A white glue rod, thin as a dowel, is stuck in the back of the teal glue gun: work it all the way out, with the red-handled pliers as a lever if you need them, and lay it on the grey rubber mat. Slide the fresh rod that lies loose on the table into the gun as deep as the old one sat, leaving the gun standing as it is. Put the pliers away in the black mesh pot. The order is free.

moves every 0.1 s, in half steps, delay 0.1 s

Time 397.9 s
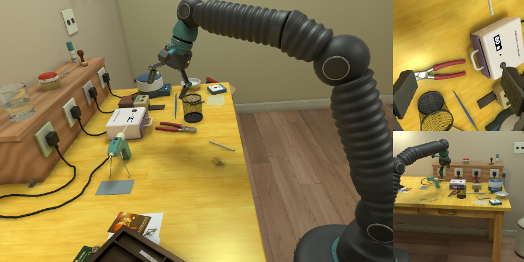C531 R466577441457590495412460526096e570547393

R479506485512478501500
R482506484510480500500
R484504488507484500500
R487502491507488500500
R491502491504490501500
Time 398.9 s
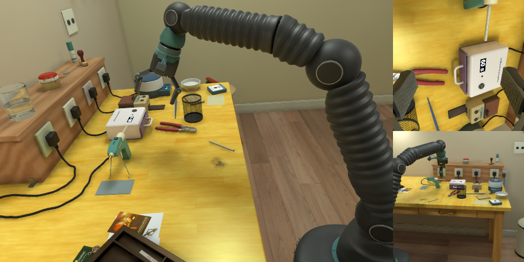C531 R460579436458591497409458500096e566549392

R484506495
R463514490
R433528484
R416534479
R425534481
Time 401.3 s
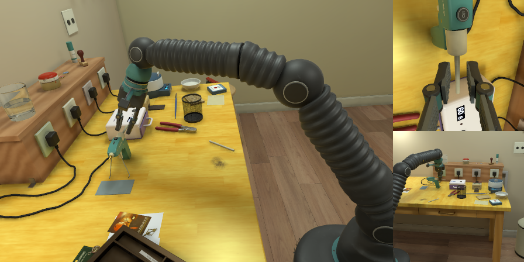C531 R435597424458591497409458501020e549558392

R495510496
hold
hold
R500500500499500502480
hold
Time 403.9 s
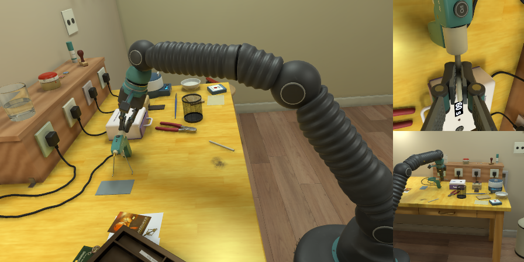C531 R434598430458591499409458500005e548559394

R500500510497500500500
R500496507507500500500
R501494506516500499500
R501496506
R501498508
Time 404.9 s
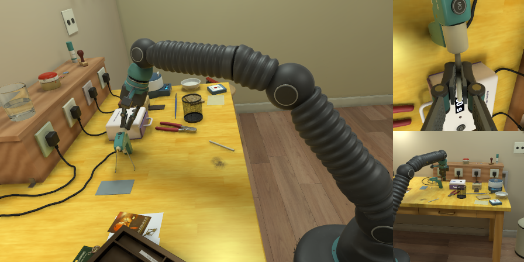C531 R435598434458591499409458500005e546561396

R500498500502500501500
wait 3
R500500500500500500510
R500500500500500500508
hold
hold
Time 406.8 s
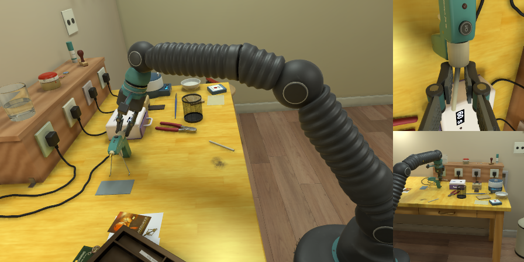C531 R434598423458591497409458501014e549558391

hold
hold
R502500501500500500486
hold
hold
hold
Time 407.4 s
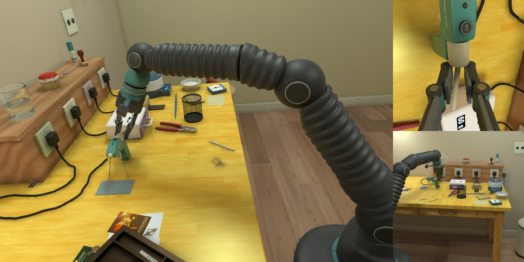C531 R434599422458591497409458501014e549557391

hold
hold
hold
hold
R500498503504500501500
R498498506507500500500
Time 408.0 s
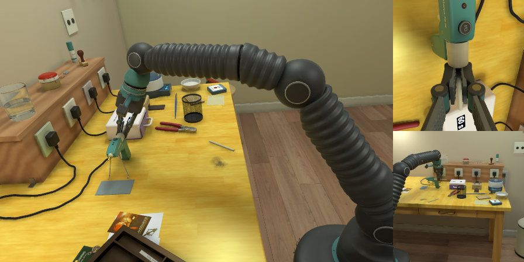C531 R435599422458591498409458501005e549557391

R500498507
R500500507
R500500510493500500500
R500502510484500501500
R502502511487500501500
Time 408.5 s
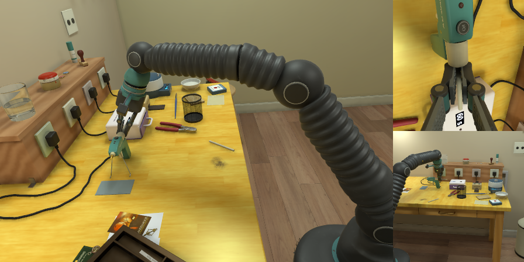C531 R434599424458590495409458502005e548558392

R501500508497500500500
R500498507508500499500
R500496507516500499500
R500496507512500501500
R500498507
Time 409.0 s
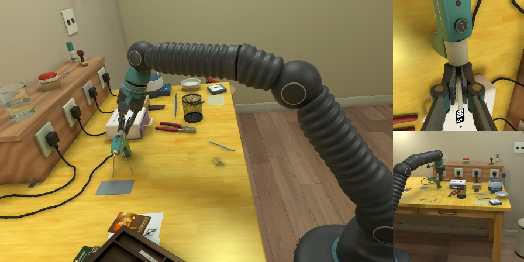C531 R434598426458591500409458500005e548558392

R501502508493500500500
R501504508486500499500
R500502510487500501500
R500500510
R500498507507500500500
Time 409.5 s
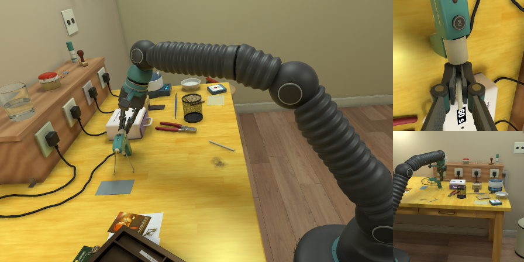C531 R434599429457590493410457503005e547560395

R500496507516500499500
R501498506513500499500
R501500508
R500500510493500500500
R500502510486500499500
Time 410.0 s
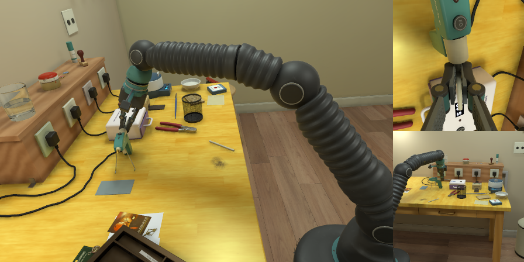C531 R434598430458591499409458500005e547560395

R500502510492500501500
R500498507502500501500
hold
R502498501503500500500
hold
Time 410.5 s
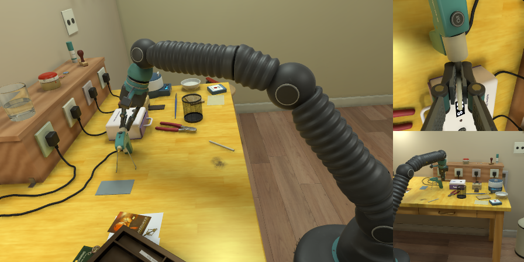C531 R435599432458591497409458501005e547560396

R500500500
hold
R500500500500500500510
R500498500500500500508
hold
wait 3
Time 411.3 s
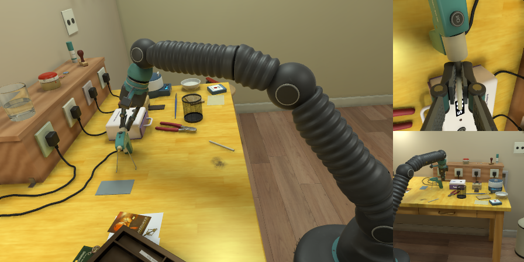C531 R434598432458591497409458501014e547560396

R501500496
R501500486
R502500474
R501498464
R501498461
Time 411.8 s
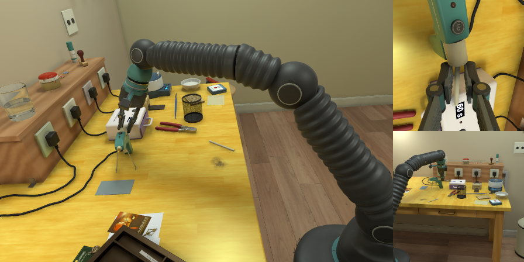C531 R435598428458590497409458501014e548559393

R501498468
R500500480
R500500490
hold
hold
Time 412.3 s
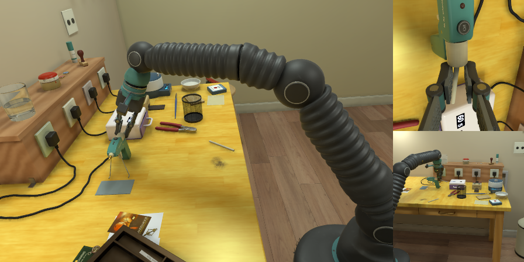C531 R435598422458591497409458501014e549557391

R500500500500500500486
hold
hold
hold
hold
hold
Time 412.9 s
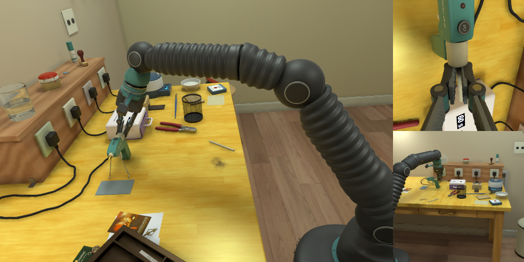C531 R435598422458591497409458501005e549557391

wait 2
R499498504504500501500
R500498507507500500500
R501498508
R501500508
R500500510493500500500
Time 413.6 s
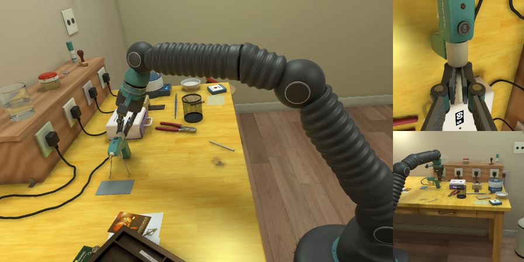C531 R435598424458591500409458500005e549557391

R500502510486500499500
R501502513487500501500
R500500510
R501498508504500501500
R500498507508500499500
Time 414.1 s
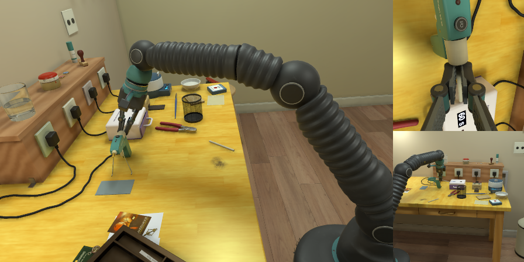C531 R435598426457590493410458503005e548559394

R502498504507500500500
hold
hold
hold
R499500502500500500510
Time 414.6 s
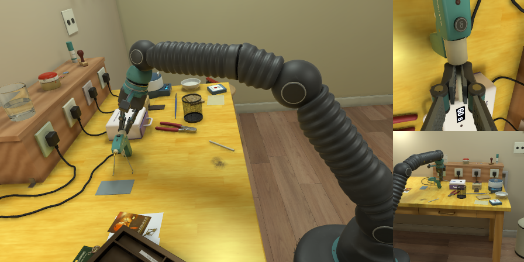C531 R435598427457590497410457501005e548558393

R499500502500500500508
hold
hold
hold
hold
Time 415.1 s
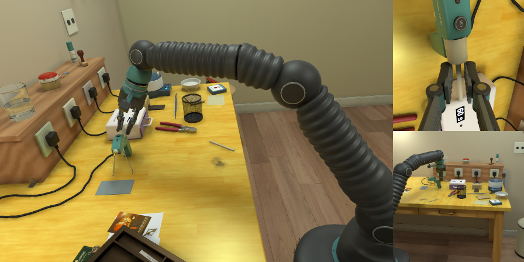C531 R435598427457590497410457501014e548559393

R501498498
R501498496
R500500490
R501500486
R500498483
R501498486
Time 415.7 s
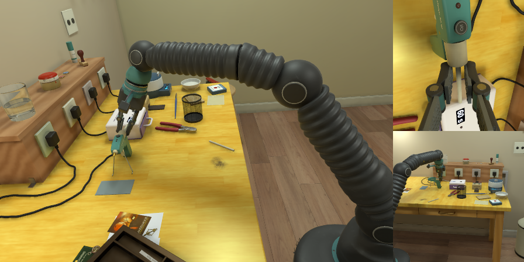C531 R435598425457590497410457501014e549558392

R499500487
hold
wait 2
R502500501500500500486
hold
R500500500
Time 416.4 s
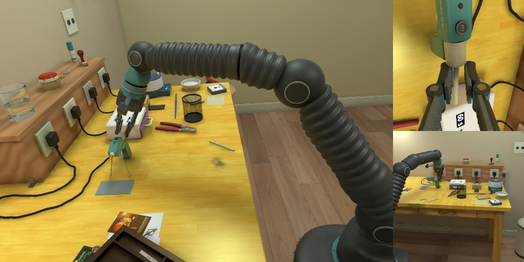C531 R435598423457590497410457501014e549557391

hold
hold
hold
hold
hold
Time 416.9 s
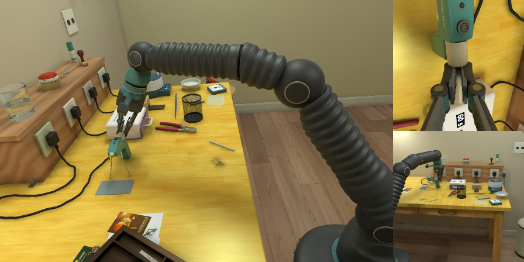C531 R435598423457590497410457501005e549557391

R500498500503502500500
R502498501510506500500
R503496500520510500500
R503496500528512498500
R501496498533514499500
R501496498534516500500
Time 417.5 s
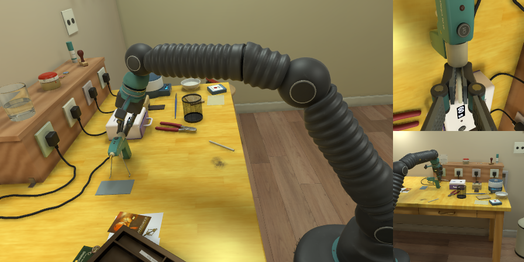C531 R435598423459590514409458501005e551555386

R503494500534516500500
R501494498536516499500
R501496498536516499500
R502496497536518499500
R503496500534516500500
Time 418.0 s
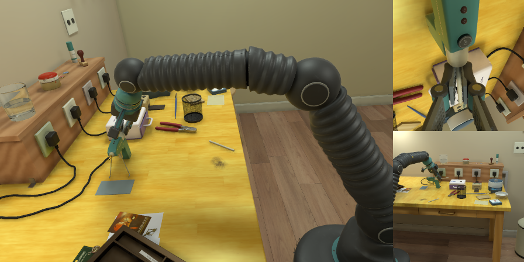C531 R435596423463580547409458501005e552554379

R501498498532516501500
R500498500524512500500
R500500503513506499500
R502498511
R501496516
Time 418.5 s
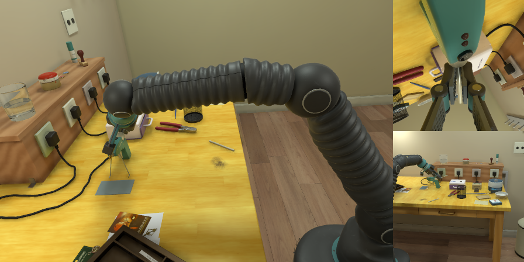C531 R436596423469568566409458501005e550555376

R499496514
hold
R500498503
hold
hold
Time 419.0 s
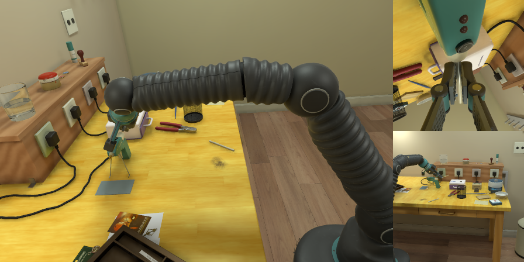C531 R436595425469569566409458501005e550555377

R503494502
R509486504
R515476503496504502500
R517474497492508504500
R518480486488516506500
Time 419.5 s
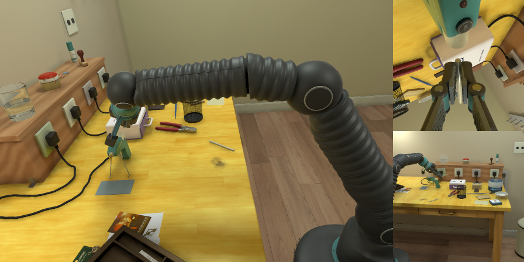C531 R438591426470570565410457505005e552554377

R519486474483524507500
R517490466479528509500
R517492463477528511500
R517494463476528512500
R517494463476528512500
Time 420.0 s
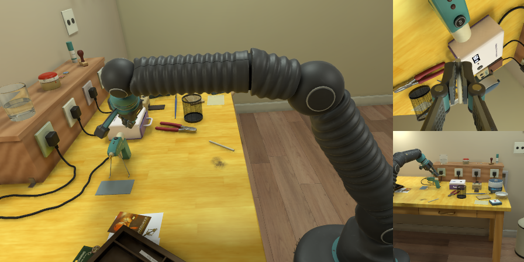C531 R443589417477579557419452533005e552554375

R517492463477528511500
R516492460477528511500
R516492460477528511500
R517494463477530511500
R517494463476530510500
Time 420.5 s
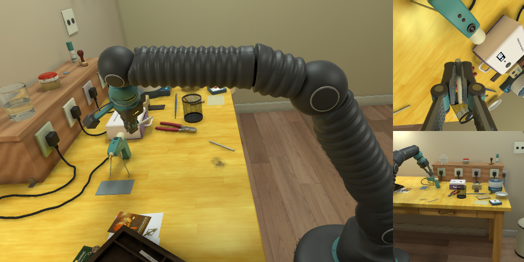C531 R447587407482587546437454562005e552553374

R515494462475528511500
R508498461476528512500
R498506459476528512500
R483518455477528511500
R472526453477528511500
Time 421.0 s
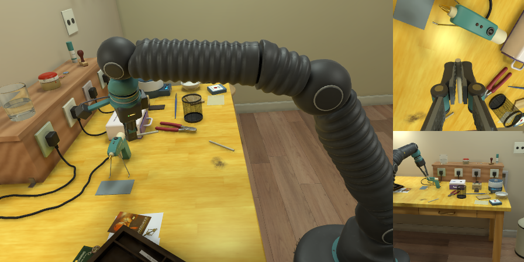C531 R448588396482593531460464585005e552553373

R464532451477528511500
R462532450476528512500
R461534452476528512500
R462532453476528512500
R463534456477528511500
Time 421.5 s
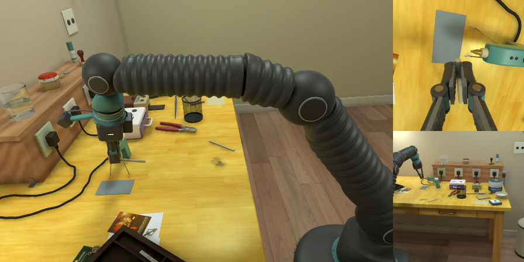C531 R438596383479596516487481597005e545558372

R464534461478526506500
R464538481484518495500
R466542505491512486500
R469546522495506476500
R475544531497502473500
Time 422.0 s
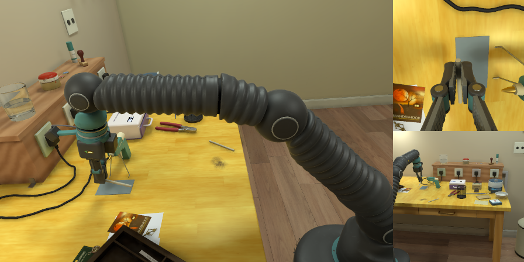C531 R429606380487599507502493600005e530571373

R482544529499500477500
R489538522502500484500
R495526511501500491500
R496522505
R498512503
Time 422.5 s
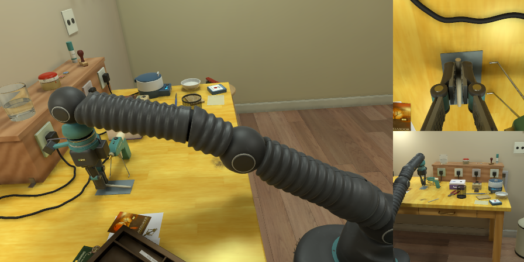C531 R426614385500600507502493600006e517588375

hold
hold
hold
R499502502
R499508502
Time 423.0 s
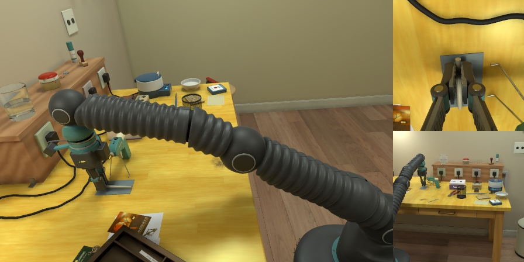C531 R426615385501600507502493600005e517587375

R499512502
R499512504
R500512503
R500514503
R499500502500500500500
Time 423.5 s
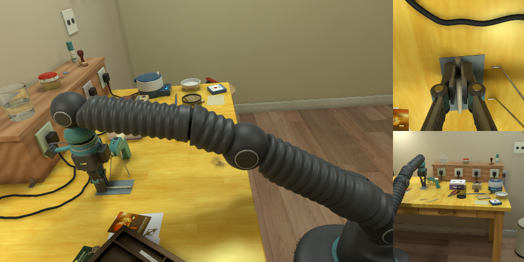C531 R426617385500600507502493600005e519585375

hold
hold
hold
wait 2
R500498503500498500510
R500498503500498500509
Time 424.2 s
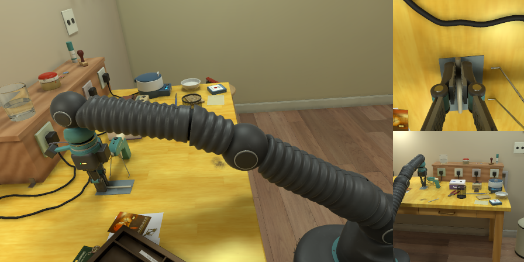C531 R426617385500600507502493600005e518586376

R500498500
hold
hold
hold
hold
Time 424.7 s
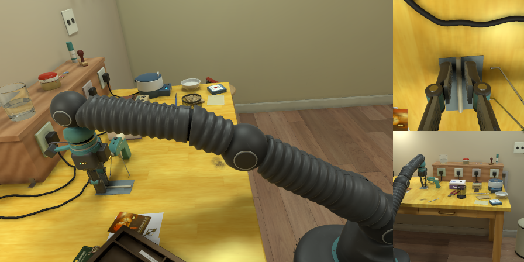C531 R426616385500600507501493600015e518586375

hold
R501492498
R502484497500502503500
R506476495499510504500
R511472491498518506500
R515476486497526508500
R519478484497532510500
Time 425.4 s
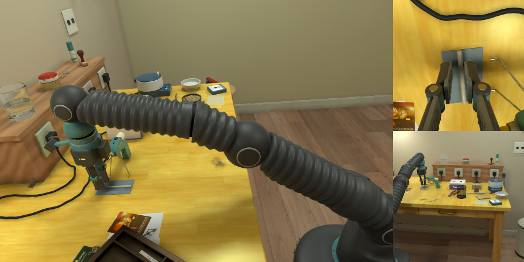C531 R427612383498600506510494599015e522580375

R523480485496534512500
R523480485496534512500
R523480485496536512500
R522484486496536512500
R523482489496536512500
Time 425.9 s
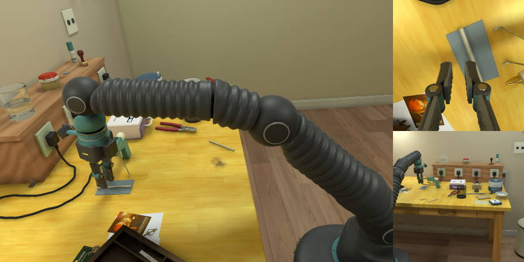C531 R433607379489599506541500591015e536565373

R523482492496534512531
R526484499495534511500
R529488508493536510500
R530490517491536509500
R534490522491536509500
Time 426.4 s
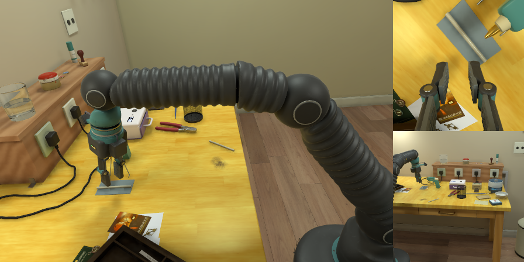C531 R439603379481598506568509573041e548556373

R534492525491536509500
R532492523491536509500
R532492523490536507500
R532494523490536507500
R532496523491536509500
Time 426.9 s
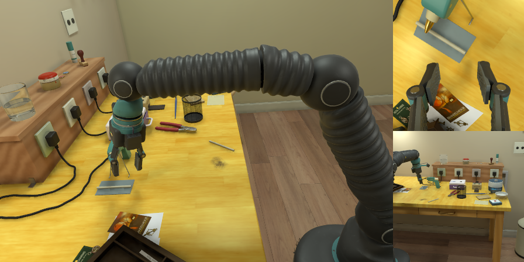C531 R448601385475597505586520546046e560549374

R531494522491536509500
R532494523490536507500
R532496523490536507500
R532496523490536507500
R531496522489534509500
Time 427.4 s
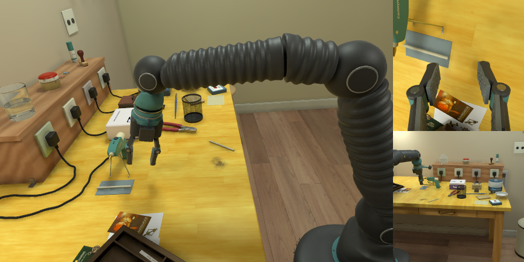C531 R456600391469595505595530514046e571544375

R531498522489534509500
R532498523489536509500
R532498523489536509500
R532498523489534509500
R531500522490534507500
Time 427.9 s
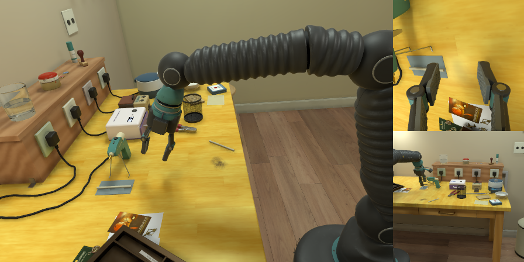C531 R465600397463593506591537480046e582541375

R532502523489536509500
R531502522489536509500
R532500523487534508500
R531502522487534508500
R531502522487534511500
